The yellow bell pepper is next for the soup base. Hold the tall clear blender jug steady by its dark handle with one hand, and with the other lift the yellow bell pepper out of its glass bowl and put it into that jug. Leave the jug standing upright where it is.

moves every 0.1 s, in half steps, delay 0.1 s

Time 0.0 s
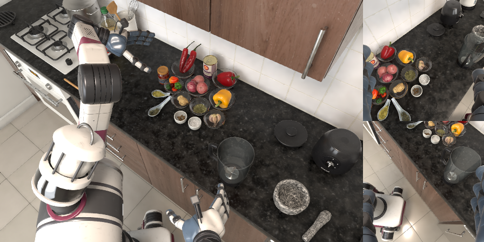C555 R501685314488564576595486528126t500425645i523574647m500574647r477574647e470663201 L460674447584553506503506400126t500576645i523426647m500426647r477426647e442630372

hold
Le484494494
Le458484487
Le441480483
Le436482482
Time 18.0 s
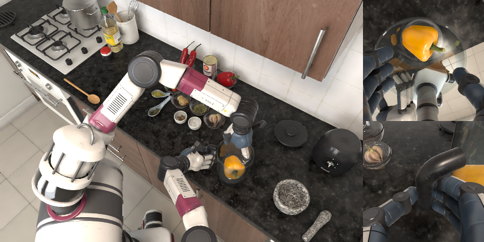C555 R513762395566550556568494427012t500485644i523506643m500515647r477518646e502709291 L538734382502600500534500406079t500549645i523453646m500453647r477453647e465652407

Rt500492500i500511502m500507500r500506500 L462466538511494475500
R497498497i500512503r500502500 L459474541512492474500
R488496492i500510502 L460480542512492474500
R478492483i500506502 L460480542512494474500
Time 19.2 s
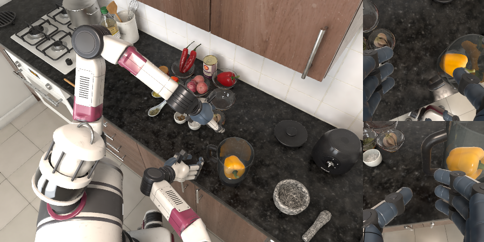C555 R496751379555557561575498434029t500476644i523522646m500522647r477523646e506701278 L518720406548584525546500411079t500549645i523453646m500453647r477453647e425641426

R489488485498496506500 L500500500
R496496499
hold
hold
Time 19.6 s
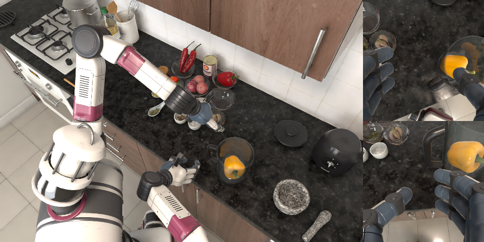C555 R493748374551560562577500436029t500476644i523522646m500522647r477523646e507698273 L518719406549583525546500411079t500549645i523453646m500453647r477453647e424642427

hold
hold
hold
hold
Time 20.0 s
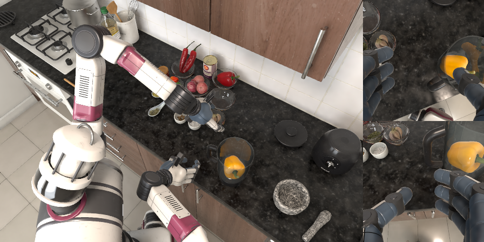C555 R493748374551560562577500436029t500476644i523522646m500522647r477523646e507698273 L518719405549583526546500411079t500549645i523453646m500453647r477453647e424642427

hold
hold
hold
hold
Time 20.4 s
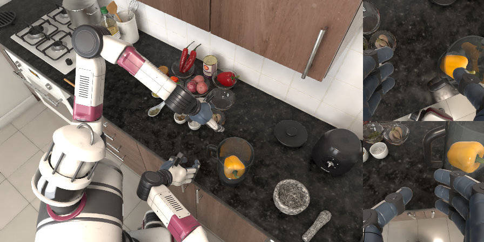C555 R493748374551560562577500436029t500476644i523522646m500522647r477523646e507698273 L518719405549583526546500411079t500549645i523453646m500453647r477453647e425642427

hold
hold
hold
hold
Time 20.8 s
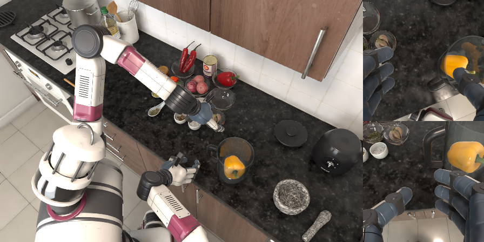C555 R493748374551560562577500436029t500476644i523522646m500522647r477523646e507698273 L518719405549583526546500411079t500549645i523453646m500453647r477453647e425642427

done
